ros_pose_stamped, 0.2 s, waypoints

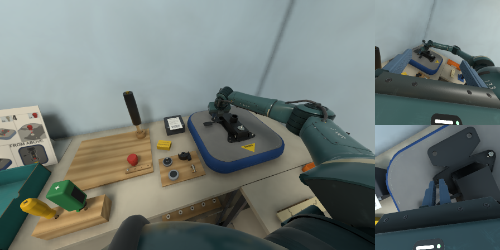R 640 -411 135, 46 -16 -87, -29 -96 2, 10. L 376 207 531, 25 -97 -7, -96 -25 15, 110. Base. Head -21 39. Camera 109 -30 569, 73 -27 -63, -35 -94 0
right_pose: {position: {x: 0.6401, y: -0.4110, z: 0.1347}, orientation: {x: 0.957, y: -0.140, z: 0.249, w: 0.046}}
right_gripper: {position: 0.0097}
left_pose: {position: {x: 0.3765, y: 0.2073, z: 0.5310}, orientation: {x: 0.610, y: -0.403, z: 0.504, w: 0.459}}
left_gripper: {position: 0.1100}
base: {forward: 0.0000, left: 0.0000, turn_left: 0.000}
head: {pan: -0.361, tilt: 0.680}

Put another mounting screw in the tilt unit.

right_pose: {position: {x: 0.6420, y: -0.4117, z: 0.1337}, orientation: {x: 0.957, y: -0.140, z: 0.249, w: 0.046}}
right_gripper: {position: 0.0000}
left_pose: {position: {x: 0.3766, y: 0.2071, z: 0.5308}, orientation: {x: 0.610, y: -0.403, z: 0.504, w: 0.459}}
